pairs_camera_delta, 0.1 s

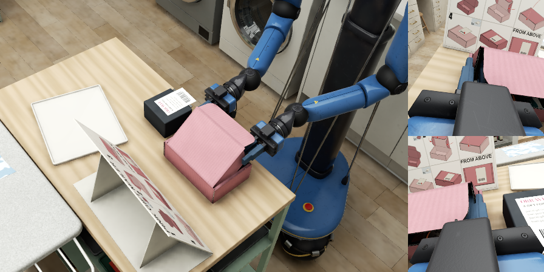R -23 -61 1488, -76 54 -36, -65 -60 46, 2. L 111 61 1396, -75 56 -36, -66 -61 44, 13. Base. Camera 2072, 7 -65 -76

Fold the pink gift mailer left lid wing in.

R: position x=+0 y=+1 z=+1 rotation rx=+0.3 ry=+0.3 rz=+0.0 grip=-2 | L: position x=+3 y=-2 z=+1 | base forward=+0 left=+0 turn_left=+0.0
